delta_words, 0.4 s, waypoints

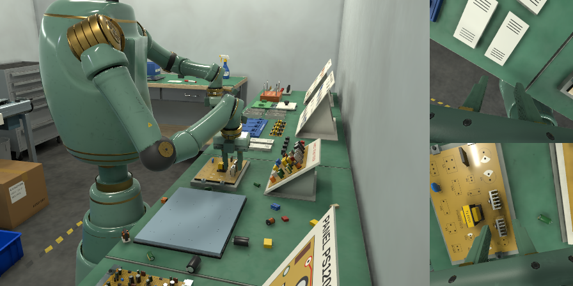R 59 445 1073, 7 98 21, 96 -1 -28, 36. L 1 399 1430, 1 100 0, 5 0 -100, 44. Base. Camera 1306, 0 32 95, 100 0 0

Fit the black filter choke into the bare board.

R left 93 up 8 near 119 tipnear 8 cw 16 tipleft 12 L right 0
